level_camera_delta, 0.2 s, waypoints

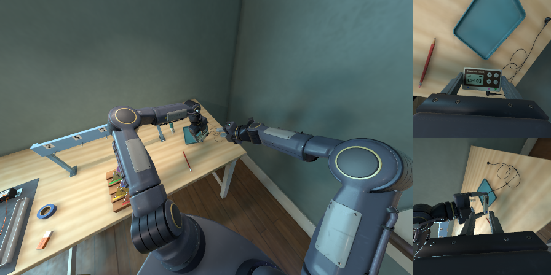R 74 515 517, -58 56 59, 59 79 -17, 31. L -29 617 593, 20 98 10, 63 -20 75, 85. Camera 717, 0 73 68, 100 0 0

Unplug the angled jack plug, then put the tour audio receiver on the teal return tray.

R473522528501501500500 L495488506495496487490
